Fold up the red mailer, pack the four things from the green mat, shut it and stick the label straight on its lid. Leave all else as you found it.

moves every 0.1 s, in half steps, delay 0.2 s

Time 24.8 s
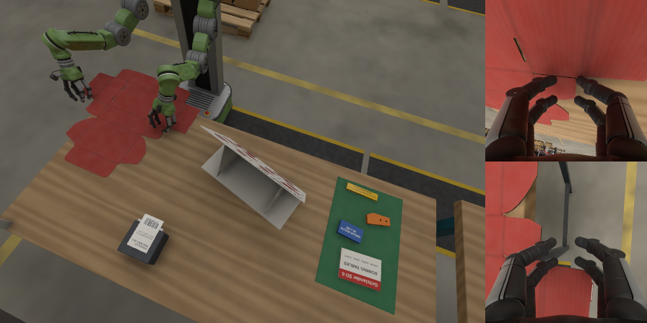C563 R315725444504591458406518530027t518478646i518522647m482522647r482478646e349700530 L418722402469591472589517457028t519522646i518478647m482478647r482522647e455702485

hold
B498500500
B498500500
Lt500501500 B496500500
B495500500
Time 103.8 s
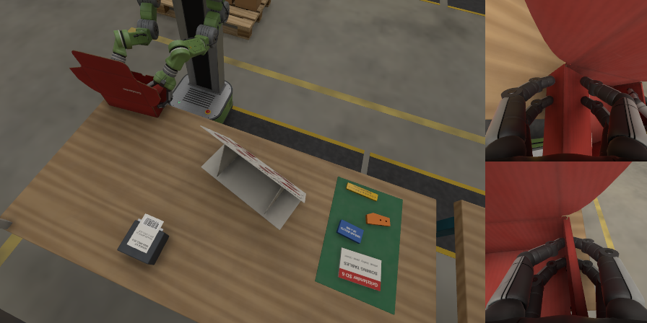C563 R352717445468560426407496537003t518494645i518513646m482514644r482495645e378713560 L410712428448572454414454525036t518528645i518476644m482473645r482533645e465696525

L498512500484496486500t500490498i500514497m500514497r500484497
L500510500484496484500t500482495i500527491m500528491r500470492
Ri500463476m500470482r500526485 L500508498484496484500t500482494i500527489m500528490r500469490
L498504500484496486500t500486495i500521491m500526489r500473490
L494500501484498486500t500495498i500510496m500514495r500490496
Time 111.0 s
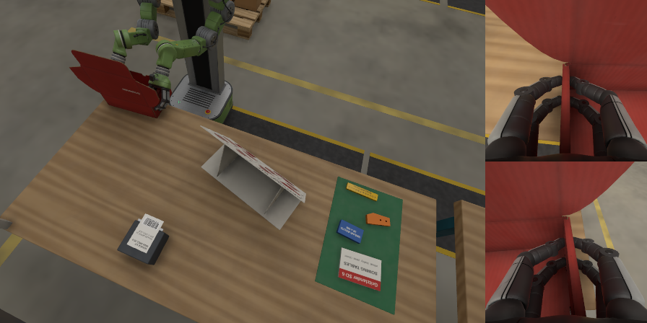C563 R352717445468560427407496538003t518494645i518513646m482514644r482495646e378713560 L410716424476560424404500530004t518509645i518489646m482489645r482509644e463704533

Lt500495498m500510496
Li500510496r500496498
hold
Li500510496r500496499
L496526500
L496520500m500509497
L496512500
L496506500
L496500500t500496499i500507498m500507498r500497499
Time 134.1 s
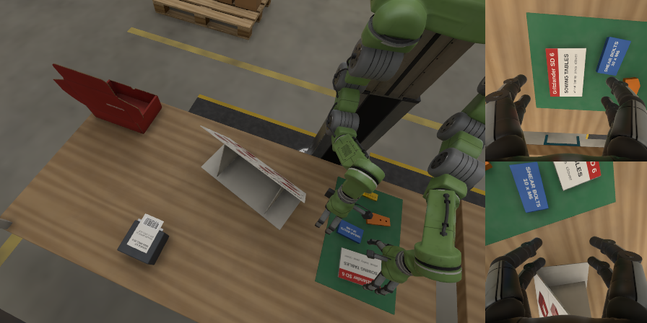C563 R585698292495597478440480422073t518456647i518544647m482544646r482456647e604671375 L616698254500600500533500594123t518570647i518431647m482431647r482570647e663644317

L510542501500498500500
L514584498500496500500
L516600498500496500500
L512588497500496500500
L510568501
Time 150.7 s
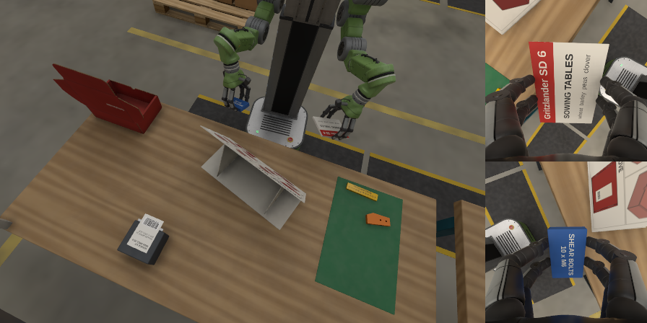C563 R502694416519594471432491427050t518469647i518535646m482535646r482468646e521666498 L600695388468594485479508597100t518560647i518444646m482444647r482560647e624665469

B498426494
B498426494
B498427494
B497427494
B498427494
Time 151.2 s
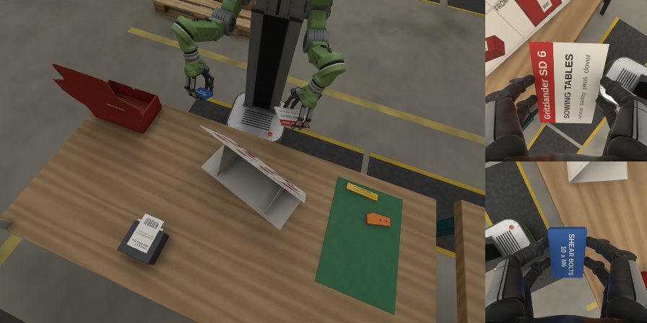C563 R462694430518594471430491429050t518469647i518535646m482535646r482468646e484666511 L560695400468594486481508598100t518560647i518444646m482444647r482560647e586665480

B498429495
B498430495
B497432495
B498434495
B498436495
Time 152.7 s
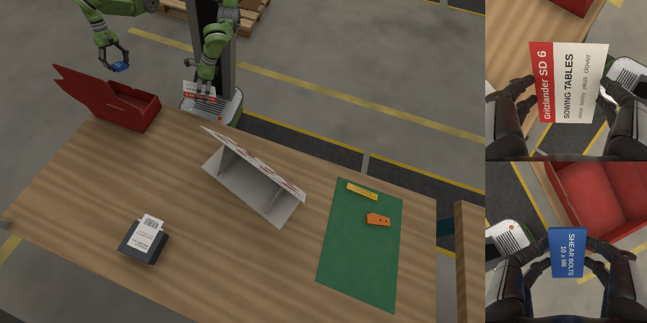C563 R365694468517594470426492433050t518469647i518535646m482535646r482468646e391666548 L461695432468594488486508599100t518560647i518444646m482444647r482560647e491665511

B499468498
B499472498
B499476498
B499480498
B500484499
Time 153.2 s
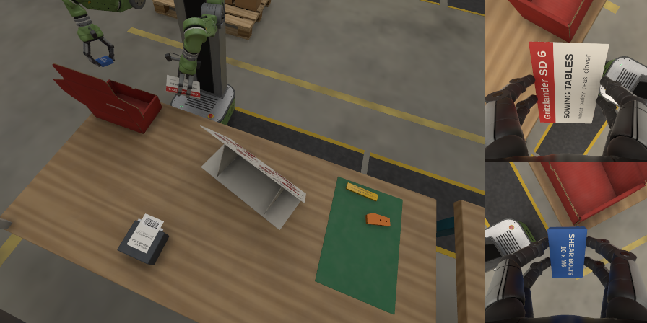C563 R347694475517594470426492433050t518469647i518535646m482535646r482468646e374666555 L443695439467594488487508599100t518560647i518444646m482444647r482560647e474665518

B500488499
B500492499
hold
hold
hold
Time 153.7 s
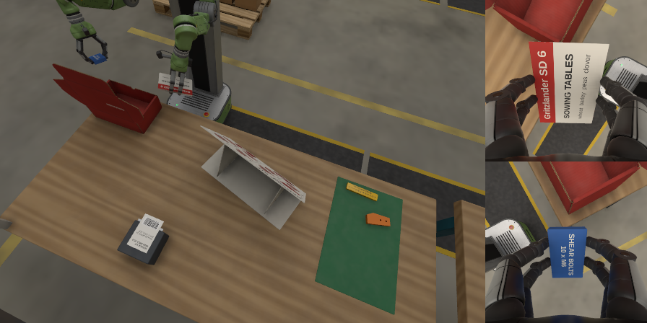C563 R339694478516594470426492434050t518469647i518535646m482535646r482468646e366666558 L435695442467594488488508599100t518560647i518444646m482444647r482560647e466665520

L461504491499510494500 B500500500
Re498496498 L414506481498520486500e463498453
L388506474496524481500
L388506474496524481500
L390506476496524483500
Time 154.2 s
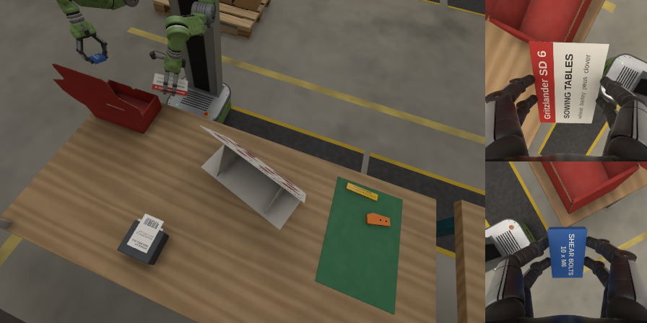C563 R340694479516594470426491434050t518469647i518535646m482535646r482468646e366666558 L427695440471595490495509599100t518560647i518444646m482444647r482560647e463664516

L392506479496524483500
L392504479496524483500
L394504479496524483500
L396506479496524483500
L404510478496522485500
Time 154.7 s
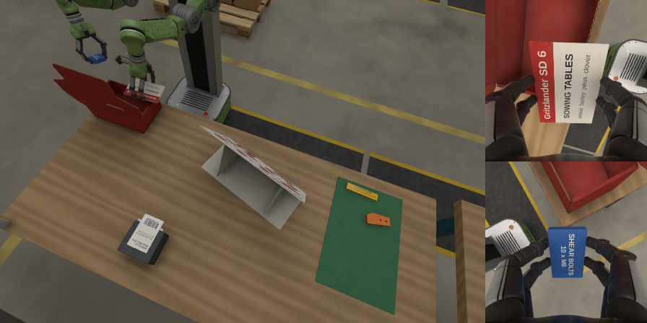C563 R339694479516594470426491434050t518469647i518535646m482535646r482468646e366666558 L398697434486599493518510598100t518560647i518444646m482444647r482560647e445659501

L426526481499518490500
L452546482503512492500
Rt500510497r500509499 L476574483507506495500
L488590482508502497500
L497582488506500499500
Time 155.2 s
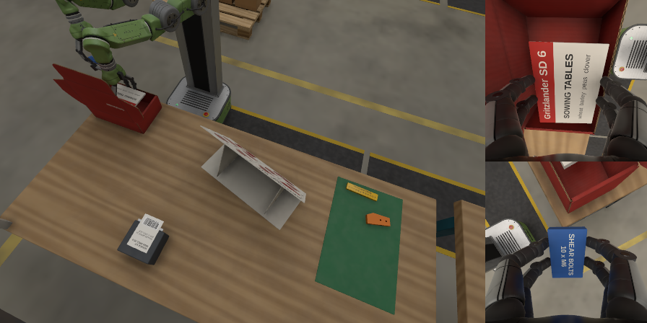C563 R339694479516594470426492434050t518469647i518535646m482535646r482468646e366666558 L377704428498600496535505593100t518560647i518444646m482444647r482560647e427650490

L501560492
L502544498
L504536500t500493501i500513501m500512501r500486502
L502522502t500498501i500504501m500504501r500495501
Lt500501500i500499500m500499500r500501500
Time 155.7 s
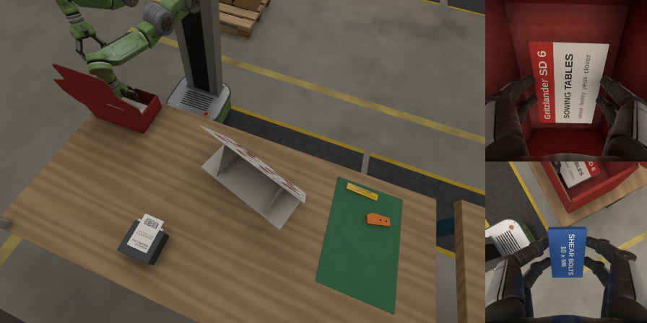C563 R339694478516594470426492434050t519469646i518535646m482535646r482468647e366666559 L375722426500600501536499593100t518560647i518444646m482444647r482560647e423651485

L502502500500500500500t500501500i500499500m500499500r500501500
Lt500502500i500498500m500498500r500502500
Lt500502500i500498500m500498500r500502500
L504500502t500505500i500493500m500492500r500505500
Lt500503500r500504500
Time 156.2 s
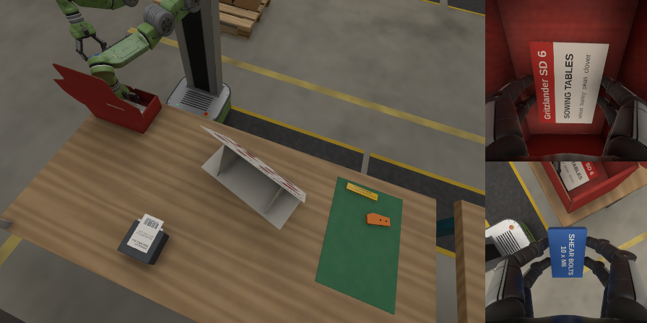C563 R339694479516594470426492434050t519469646i518535646m482535646r482468647e366666558 L375724425500600500536500593104t518562647i518442646m482442647r482562647e423651485

Lt500501500m500495500r500501500
hold
hold
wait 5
L500500500
hold
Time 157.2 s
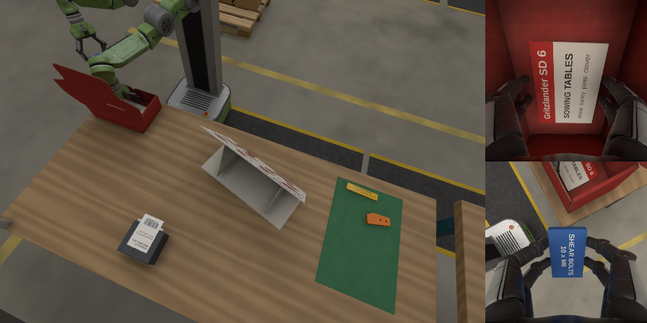C563 R339694479516594470426492434050t519469646i518535646m482535646r482468647e366666558 L375724426500600500536500593114t518565647i518435647m482435647r482565647e423652485

hold
hold
L504466502
L504432502e503488504
L505412507496500501500
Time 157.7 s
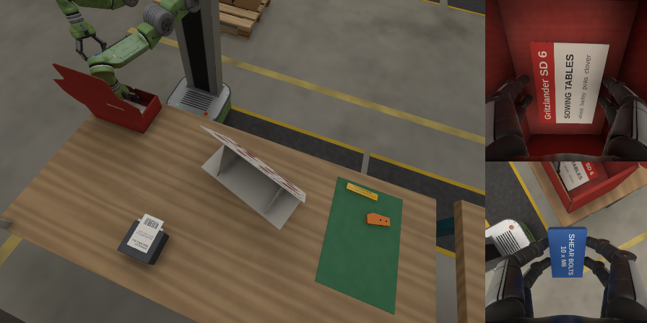C563 R339694479516594470426492434050t519469646i518535646m482535646r482468647e366666558 L375724426500600501536499593114t518565647i518435647m482435647r482565647e423651485

R506500497500498502500 L508410513494500503500
R525502463505490507500 L518416520490498503500
R545506425508480513500 L531428524489496505500
R558508402510474517500 L556456523491490505500
R561508399512472520500 L582482522494482503500
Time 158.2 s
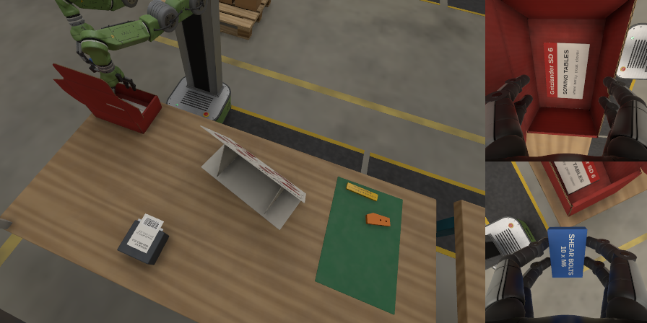C563 R342695474515595473429491430050t519469646i518535646m482535646r482468647e366666556 L377702428497600493535507593114t518565647i518435647m482435647r482565647e427650490

R563508401512472520500 L602498527496478503500
R562506405510472519500 L611502530497476506500
R560506407508472519500 L617502530497476506500
R556508408508474517500 L617504530496476503500
R546520421508478513500 L615504530496476503500
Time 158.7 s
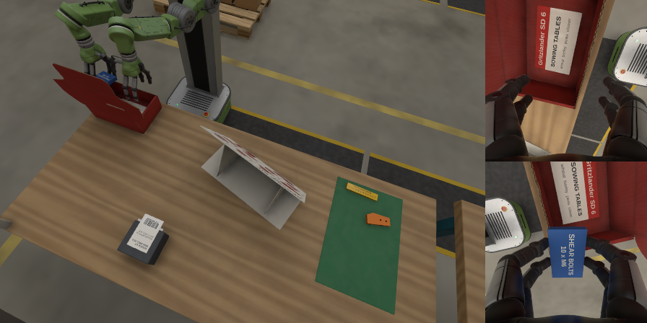C563 R356697448504599487450491414050t519469646i518535646m482535646r482468647e367659531 L399697434493599486519515597114t518565647i518435647m482435647r482565647e443659503

R532538439507484509500 L613504530496476503500
R513566459508492503500 L613504530498474504500
R499586474510496497500 L607504529498476504500
R494580487 L568504518498484502500
R495562495502500498500 L527504509
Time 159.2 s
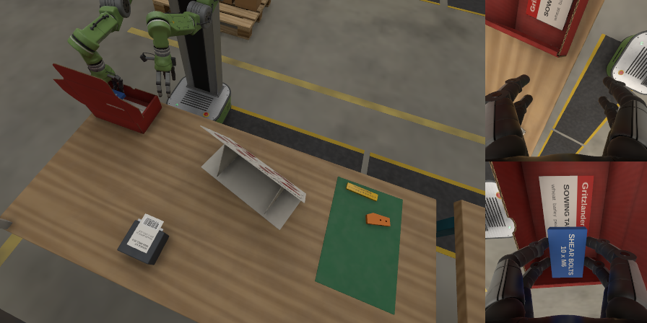C563 R364708431498600498464497407050t519469646i518535646m482535646r482468647e372652511 L428698441491598480496520598114t518565647i518435647m482435647r482565647e460665519

R498548500
R500538500t500507498i501490498m501492499r501507498 L502502502
R500522502t500503500i500497500m500497500r500503500
Rt500499500i500501500m500501500r500499500
Rt500499500m500501500r500499500
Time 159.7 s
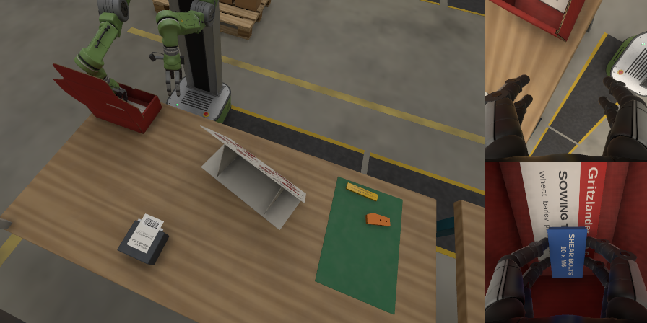C563 R363722430500600501464501407050t519469646i518535646m482535646r482468647e371654507 L434698442492597479492520598114t518565647i518435647m482435647r482565647e463666524

R502502502t500498500i500502500m500502500r500498500
Rt500498500i500502500m500502500r500498500
Rt500493500i500506500m500505500r500493500
Ri500504500r500492500
Ri500502500m500502500r500492500
Ri500499500r500494500
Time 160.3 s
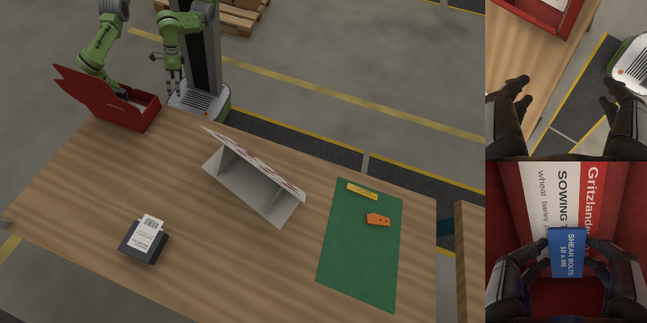C563 R363722430500600500464500407061t519463647i518540647m482539646r482464647e371654507 L434698443492597479492520598114t518565647i518435647m482435647r482565647e463666524

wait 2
Rr500501500
Ri500498500r500503500
hold
Rr500503500
hold
Rr500502500
hold
R498502502
L500502502
R498502502
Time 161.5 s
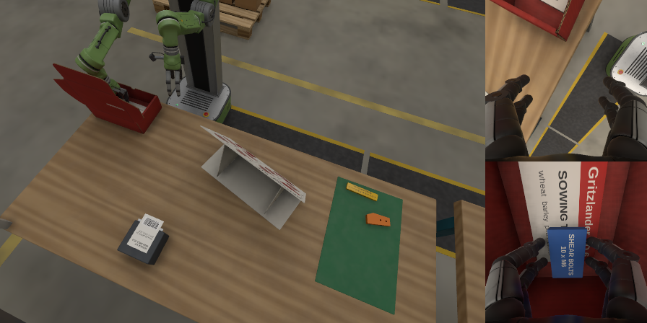C563 R364722430500600500464500407064t519460647i518540647m482541646r482460647e371654507 L434698443492597479492520598114t518565647i518435647m482435647r482565647e463666524

hold
hold
R500474502 Lt500494500i500506500m500505500r500495500
R500446502 Lt500489500i500511500m500511500r500489500
R503426504496500501500i500501500r500499500 Lt500489500i500512500m500512500r500488500
R505422511494500501500 Lt500492500i500512500m500512500r500488500
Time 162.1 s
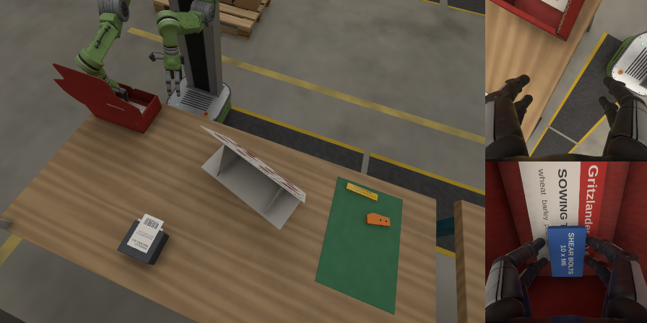C563 R363721430500600500464500407063t519460647i518539646m482541646r482461647e370654507 L434698443492597479492520598112t518564647i518436647m482436647r482564647e463666524

R508416517492500503500 Lt500495500i500512500m500512500r500488500
R505418527489502505500 Lt500496500i500512500m500512500r500488500
R488446551487508504500 Lt500495500i500505500m500505500r500495500
R464482576490518501500 Lt500493500i500504500m500505500r500495500
R451502589494524499500 Lt500491500
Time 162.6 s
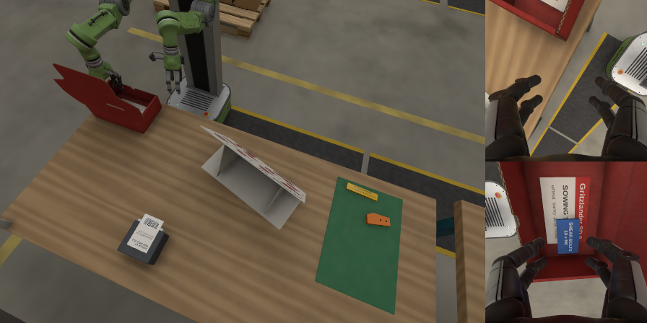C563 R364700433497600493464492407063t519460647i518540646m482541646r482460647e372651513 L434698443492597479492520598080t518551647i518455646m482454647r482546647e463666524

R447504590494524499500 Lt500501500i500506500m500506500r500495500
R449504590494524499500 Lt500497500i500511499m500512499r500489499
R451504591494524499500 Li500501500m500501500r500499500
R451504589494524499500 L502502500i500501500m500502500r500498500
R451504589494524499500 Lt500498499i500494500m500494500r500505500
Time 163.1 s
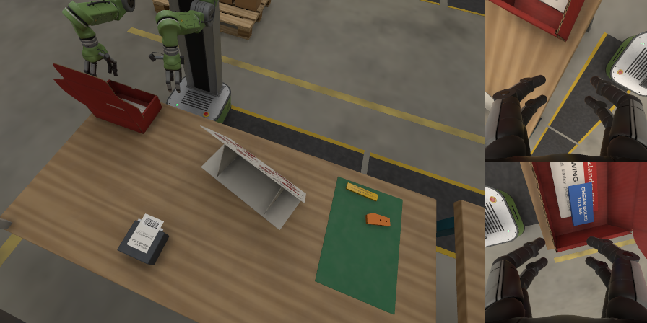C563 R352697454495599485447484417063t519460647i518540646m482541646r482460647e369660536 L434698443492597479492520598067t518545647i518462646m482462647r482538647e463666524

R451504589494524499500 Li500496500m500496500
R454504583494522499500 Lt500499500
R471504555496514500500 Lr500502500
R489502521500506500500
R500502502
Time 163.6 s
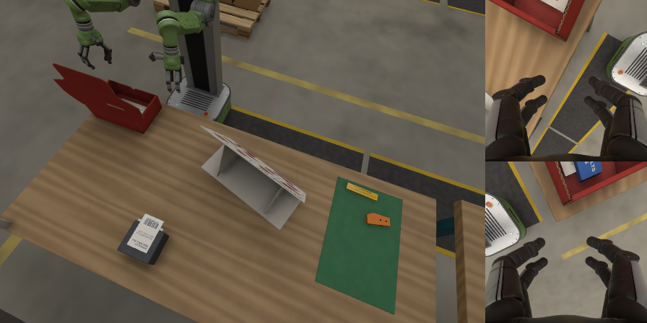C563 R340698476492597479431479431063t519460647i518540646m482541646r482460647e370665557 L434698443492597479492520598065t518541646i518460646m482460646r482540646e463666523

hold
hold
hold
Rt500498501i500502501m500501501r500498501
Rt500490502i500510502m500509502r500490502
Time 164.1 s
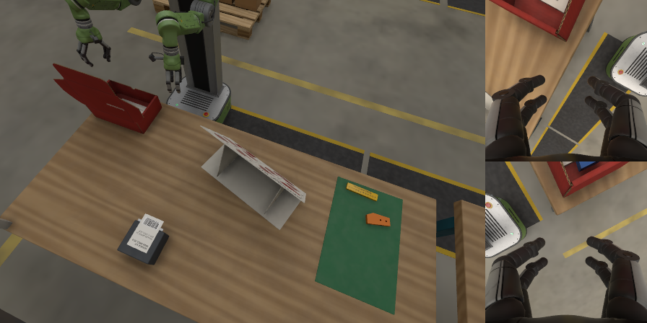C563 R338698479492597479429479432063t519460647i518540646m482541646r482460647e370665559 L434698442492597479492520598065t518541647i518459646m482459646r482541646e463666523

Rt500478502i500522502m500521502r500478502
Rt500474500i500526500m500526500r500472499
Rt500475498i500525498m500525498r500476498
Rt500486498
hold
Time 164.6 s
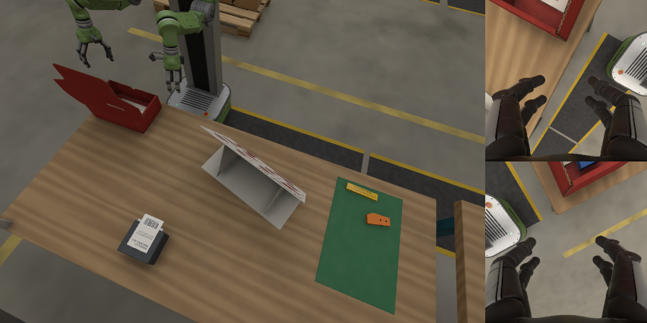C563 R338698479492597479429479432103t519440649i518559649m482559649r482440649e370665559 L434698443492597479492520598065t518541647i518459646m482459646r482541646e463666523

hold
hold
B500501500
B500503500
B501507500
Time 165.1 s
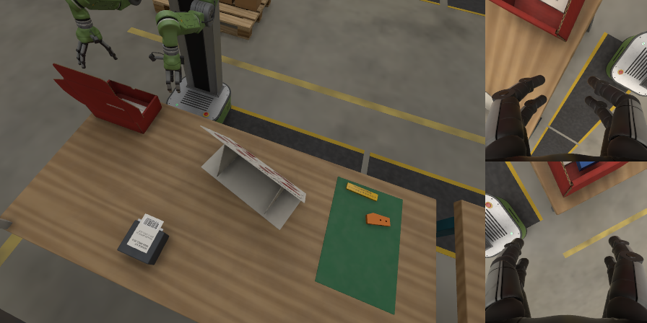C563 R338698479492597479429479432126t519426647i518574647m482574647r482426647e370665559 L434698443492597479492520598065t518541647i518459646m482459646r482541646e463666523

B501512500
B501516500
B501519500
B502523500
B502527500
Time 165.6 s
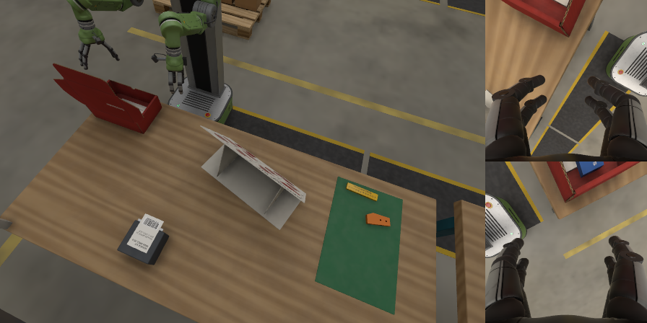C563 R342698477492597479429479432126t519426647i518574647m482574647r482426647e374665557 L438698441492597479492520598065t518541647i518459646m482459646r482541646e467666521

B502531500
L502502500 B502534500
B503538499
B503542499
B503545499
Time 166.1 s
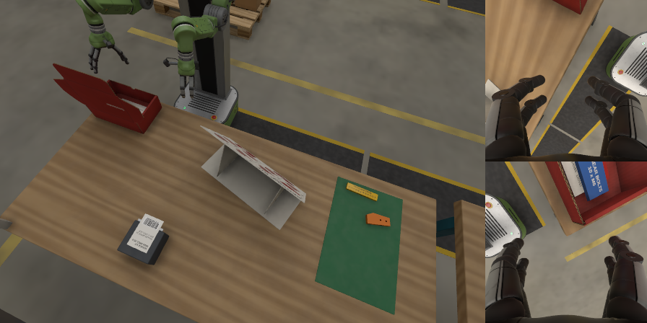C563 R355698471492597479429479432126t519426647i518574647m482574647r482426647e388665551 L451698435492597479492520598065t518541647i518459646m482459646r482541646e480666515

B503548500
B503551500
B504554500
B504557499
B504559499
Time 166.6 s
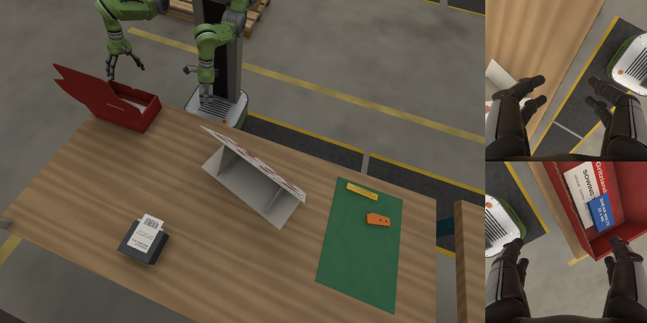C563 R377698461492597479429479433126t519426647i518574647m482574647r482426647e409665541 L473698425492597479492520598065t518541647i518459646m482459646r482541646e502666505

B504562499
B505564500
B505566499
B504567499
B504569499
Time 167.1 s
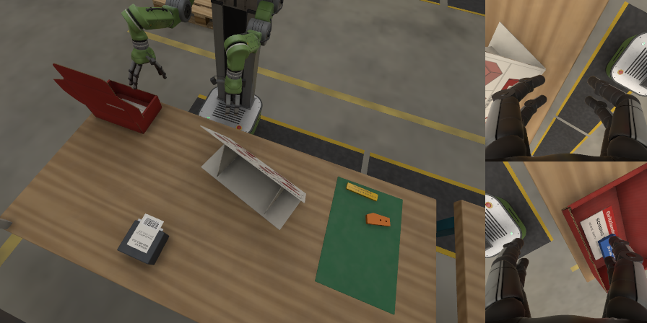C563 R405698448491597479429479433126t519426647i518574647m482574647r482426647e438665528 L501698411492597479492521598065t518541647i518459646m482459646r482541646e531666492

B505571500
B505571499
B505572499
B505573499
B505574499
